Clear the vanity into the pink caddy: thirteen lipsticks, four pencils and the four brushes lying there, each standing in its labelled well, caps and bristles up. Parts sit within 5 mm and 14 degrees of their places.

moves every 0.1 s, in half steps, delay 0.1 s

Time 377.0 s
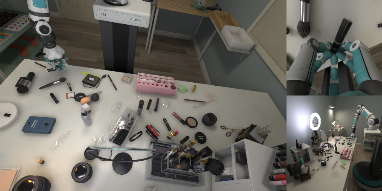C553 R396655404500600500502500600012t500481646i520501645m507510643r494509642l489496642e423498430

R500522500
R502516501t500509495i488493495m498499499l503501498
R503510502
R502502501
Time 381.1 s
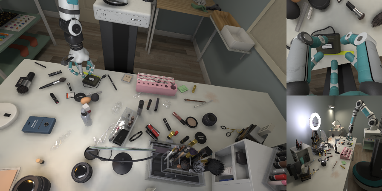C553 R439641387502600491472509596055t500465647i534489646m521529646r479529646l467489647e450485426

R607474451492452497500
R607474448494448498500
R607474448495446496500
R609474449495444496500
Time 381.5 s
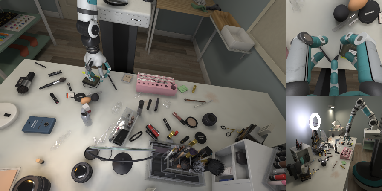C553 R464636376507599489440513579055t500465647i534489646m521529646r479529646l467489647e464482426

R610474450497440498500
R609474452498438499500
R611476456500438500500
R611476459500436503500
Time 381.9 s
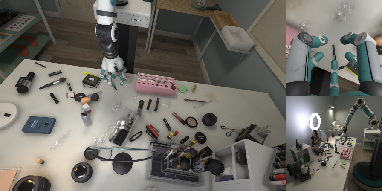C553 R488631365512599492411514544055t500465647i534489646m521529646r479529646l467489647e476482424

R613476460499438504500
R613478460498440506500
R613484460500444507500
R611492459500448507500
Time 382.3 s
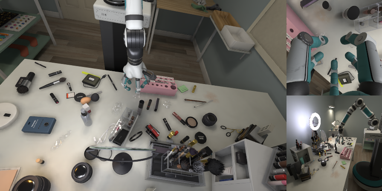C553 R514626356509600497400509499055t500465647i534489646m521529646r479529646l467489647e488485422

R609504452498454506500
R601518446498462506500
R590538440499474504500
R578554436499486502500
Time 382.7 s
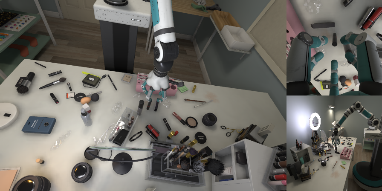C553 R538629345504600499406503467055t500465647i534489646m521529646r479529646l467489647e501496416

R559566439497494500500
R543568447
R529556462
R517538478
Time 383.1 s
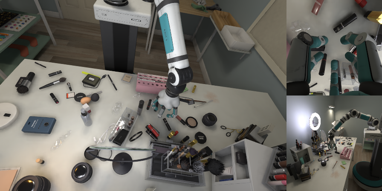C553 R551644332502600499407502462055t500465647i534489646m521529646r479529646l467489647e511517406

R507518490
hold
hold
hold
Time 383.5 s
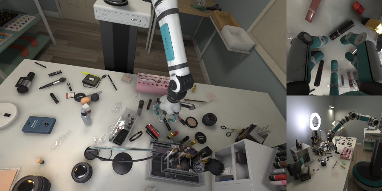C553 R553648330503600499407502462055t500465647i534489646m521529646r479529646l467489647e512524404

hold
hold
R496496502
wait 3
R508504496505496504500
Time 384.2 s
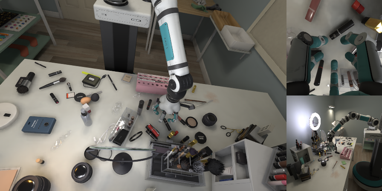C553 R552647330503600498407502463055t500465647i534489646m521529646r479529646l467489647e512524404

R518512489508494506500
R530520480505498504500
R536524472499502502500
R528532479497504500500
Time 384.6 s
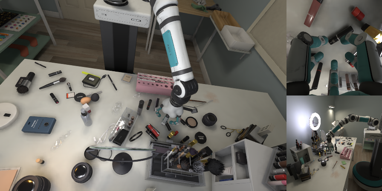C553 R556650327500600502408501461055t500465647i534489646m521529646r479529646l467489647e515533402

R516540489496504499500
R505540496
R502532501
R499518502
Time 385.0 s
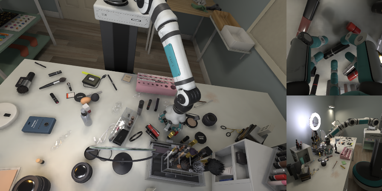C553 R561660323500600500407500463055t500465647i534489646m521529646r479529646l467489647e517548401

hold
R498504503t500503500i498501500m499497500r501498500l504501500
Rt500507500i494502500m497495500r503495500l507502500
Rt500510500i491503500m495492500r505493500l510503500
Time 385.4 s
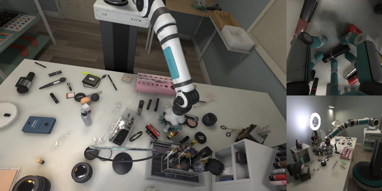C553 R561661323500600500407500463052t500466647i533489646m520528646r480528646l468490646e517548401

Rt500511500i489503500m494491500r507491500l511503500
Rt500505500i496501500m496495500r506492500l504501500
Rt500504500i496502500m501501500r500501500l505502500
Rt500501499i497502499m498498499r501498499l503502499
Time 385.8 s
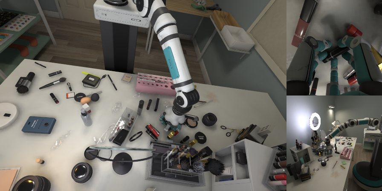C553 R561661323500600500407500463034t500477647i525491647m515521647r485521647l476491647e517548401

Rt500505498i493504497m496494497r504495497l507504497
Rt500507497i489504495m492489495r507490495l511504495
Rt500506497i489504495m493489495r507490495l510504495
Rm494491495
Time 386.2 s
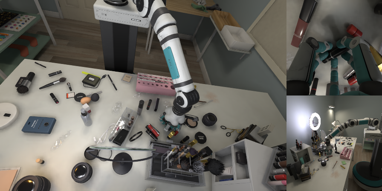C553 R561661323500600500407500463029t500482645i521491646m514520646r486520646l481492645e517548401

hold
Ri496506497
hold
hold
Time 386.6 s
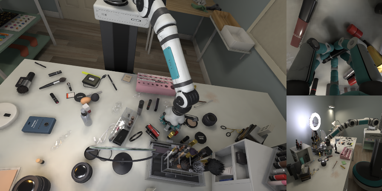C553 R561661323500600500407500463024t500485643i516490644m512518645r487519645l485491644e517548401

Rl504506497
hold
hold
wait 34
R499482502
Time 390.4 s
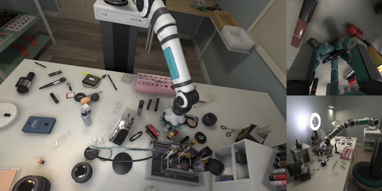C553 R561661323500600500407500463024t500485643i516490643m512518645r487519645l485491644e517548401

R499464502501496498500
R508448506502478497500i497506498
R519444514505456494500
R538452523503432492500
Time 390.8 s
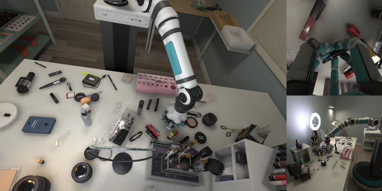C553 R563653324502600502412502452024t500485643i516490643m512518645r488519645l485491644e517543401

R552466537502416491500
R569486557498412496500
R579504575495414504500
R579514585494424505500
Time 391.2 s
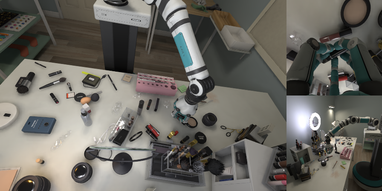C553 R576648334503600503457505410023t500485643i516490643m512518645r488519645l485491644e521537405

R569518582494438505500
R543526565496464502500
R521532546
R506530522
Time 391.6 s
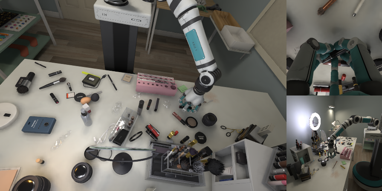C553 R589655350500600500494500400023t500485643i516490643m512518645r488519645l485491644e532536413

R501526508
R498522503500500500500
R499516502
R499508502
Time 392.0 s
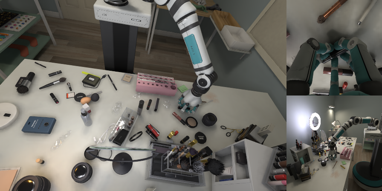C553 R589660351499600500494500400023t500485643i516490643m512518645r488519645l485491644e532539413

hold
hold
Ri497504497l504505497
Rt500495501i501503499m499496498r501496498l499503499
Rt500488503i509500502m504503501r496503501l491500502
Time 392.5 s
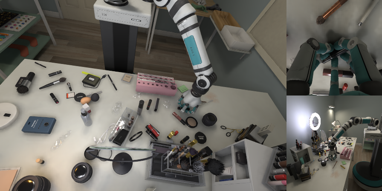C553 R589661351500600500494500400024t500485643i516490643m512518645r488519645l484490643e533540413

Rt500483504i515499504m507508502r493508502l485499503
Ri515499503m507508501r493508501l485499503
Ri512500502m506508501r494507501l488499502
Rt500496501i506500501m503504501r497503501l495500501
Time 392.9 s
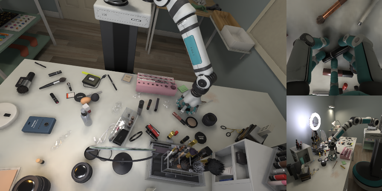C553 R589661351500600500494500400047t500469646i529489646m519525646r481526646l471490646e532540413

Rt500497500m501501500r500501500l499500500
Rr500499500
Rr501499500
Rt500501500m499499500
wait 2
R499478504502494501500
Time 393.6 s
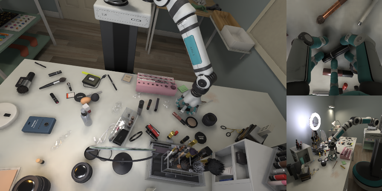C553 R589661351500600500494500400050t500467647i532490646m520527646r480527647l468490647e532540413

R502456507502484501500
R508450516503458500500i499500500
R512458527504432498500t500501500i498501500m500499500r501499500l502501500
R516468532507416498500t500503499i495501498m498497499r503496499l504501499
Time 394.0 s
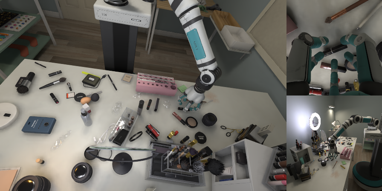C553 R591652354500600502525502403050t500467647i532490647m519526646r481527647l468490647e533533415

R518474533507410498500t500501500i498500500m500499500r500499500l501500500
R518478536505408496500
R518480539505408496500
R518486539504410495500
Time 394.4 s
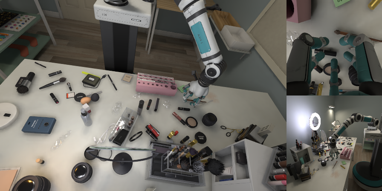C553 R595648361499600506576505435047t500468646i530490647m519525646r481525646l470490646e534530417

R520490540502410494500
R519496542502408494500
R516502545501408496500
R517506548496408495500
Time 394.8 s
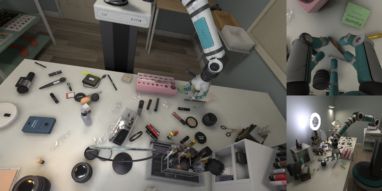C553 R600647370498600507600502500047t500468647i531490647m519525646r481525646l470490646e536527421

R518508549495408494500
R517512550496410495500
R515514549495414496500
R512512541495428496500
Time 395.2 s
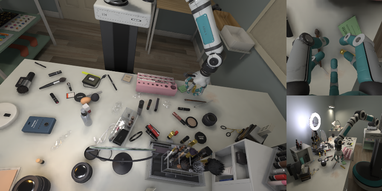C553 R604650380499600503577499564047t500468647i531490647m519525646r481525646l470490646e540524427

R506508532497448498500
R501504518498472499500
hold
hold
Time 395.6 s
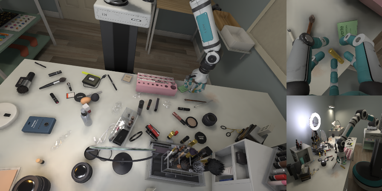C553 R605651386500600500551500586047t500468647i531490647m519525646r481525646l470490646e541522430

hold
R512500494498498499500
R527508488498496499500
R526522489
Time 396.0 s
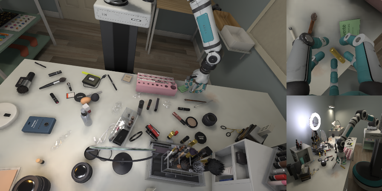C553 R608652385500600500550500586047t500468647i531490647m519525646r481525646l470490646e542523430

R516534492500498500500
R505538496
R499532502
R498516503
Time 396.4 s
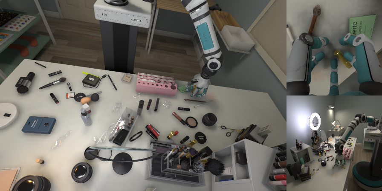C553 R611660383500600500549500587047t500468647i530490647m519525646r481525646l470490646e544533429

R499504502
Rt500503500i497502500m498498500r502498500l503501500
Rt500507500i493503500m496495500r504495500l506502500
Rt500510500i490503500m494493500r506492500l509503500
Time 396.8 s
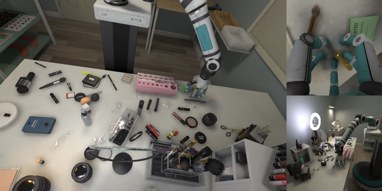C553 R611661383500600500549500587045t500470647i529490646m518524646r482525646l471490646e545535429

Rt500511500i489504500m493491500r507491500l511504500
Rt500501499i498500499m499499499r501499499l502501499
Rt500501498i497501497m497497497r503497497l503501497
Rt500503497i494502495m494495495r505494495l506502495
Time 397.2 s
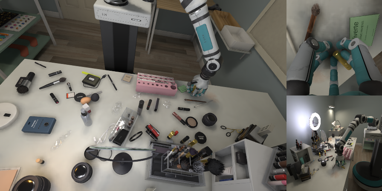C553 R611661383500600500549500587030t500478646i520493646m515518646r485518646l479493646e545534429

Ri493502496m494493496r506493496l507502496
Rt500505498i494502497m493494496r507494496l506502497
hold
Rl502501500
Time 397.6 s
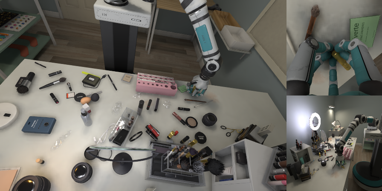C553 R611661383500600500549500587021t500483643i514495641m514513643r486513643l486495641e545535429

hold
hold
hold
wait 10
R499480502
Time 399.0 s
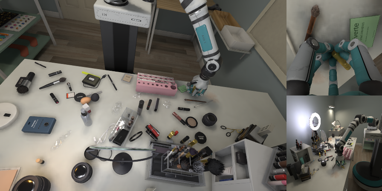C553 R611661383500600500549500587020t500484643i514495641m514513643r486513643l486495642e545535429

R497462500
R490440503
R483426510499500502500
R471424518489500514500
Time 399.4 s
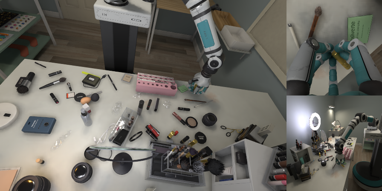C553 R610654383500600500549500587020t500484643i514495641m514513643r486513643l486495642e543528429

R461434526477498528500
R463448522462496537500
R466460512449496544500
R452472507436498545500
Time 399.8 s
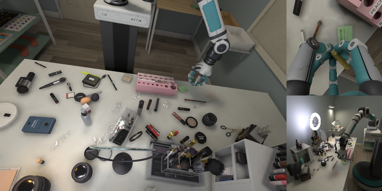C553 R603640386484597483546523586020t500484643i514495641m514513643r486513643l486495642e543516438

R432478507430498543500
R416478509424494538500
R406478509418488533500
R411480508430484523500
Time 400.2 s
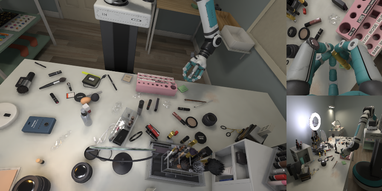C553 R588634386458567439529573561020t500484643i514495641m514513643r486513643l486496642e549516449

R424488508456486512500
R444500505479492504500
R468516506492498501500
R485518506
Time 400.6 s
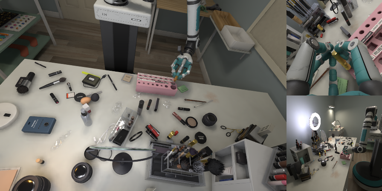C553 R572630387460537416516593533020t500484643i514495641m514513643r486513643l486496642e551517454

hold
hold
hold
hold
hold
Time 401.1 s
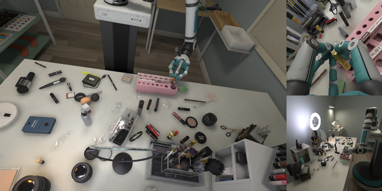C553 R570633388459536416516593532020t500484643i514495641m514513643r486513643l486496642e552519454

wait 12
R499514502499500502500
R499528502498500503500
R497522498496500502500
R495508494
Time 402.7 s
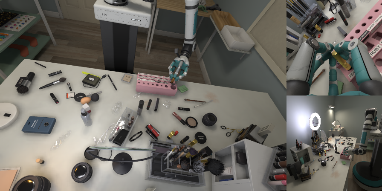C553 R570636388459534416515594531020t500484643i514495641m514513643r486513643l486496642e553523454

R495504494500500500500
R495506496
R497510500i499501500m494498498
R500514503r506499498l501501499
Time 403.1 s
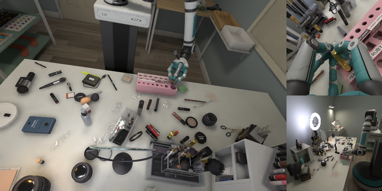C553 R570638386458533415514594530019t500484643i514495642m514512643r486512643l486495642e554525453

R504510508
R505508514
R505508516
R505508516
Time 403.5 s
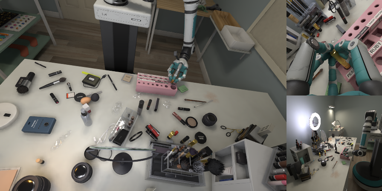C553 R570640388458533415514594530017t500484643i515494643m514509642r486509642l485495642e554527454

R503506512
R501506508
R499504504
R499500502
